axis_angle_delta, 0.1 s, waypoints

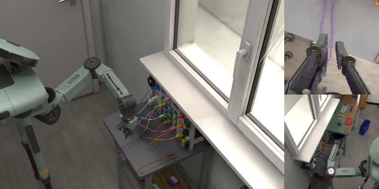R 566 -239 861, 0 1 -100, 30 -96 -1, 13. Base. Camera -63 -1390 2361, 39 63 -68, 84 -54 -1

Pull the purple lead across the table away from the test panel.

position: 0.0 -0.1 -6.4; rotation: -0.13 -0.91 -0.39 0.2
base: 0.0 0.0 0.0
